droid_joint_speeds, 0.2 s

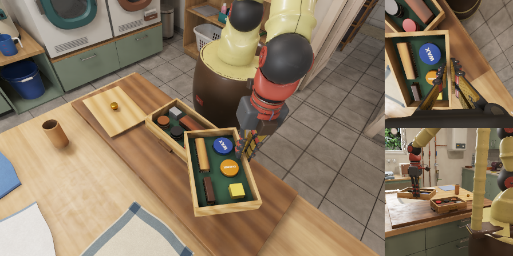R joints -52 8 30 92 0 49 -14, 372 429 1037, 0 -1 -100, -91 41 -1, 8. Torso joints 250. Camera 693 616 1505, -40 -52 -76, -84 53 8

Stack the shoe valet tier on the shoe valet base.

[0.02, -0.02, 0.00, 0.01, 0.01, 0.00, 0.70, 1.00, 0.000]
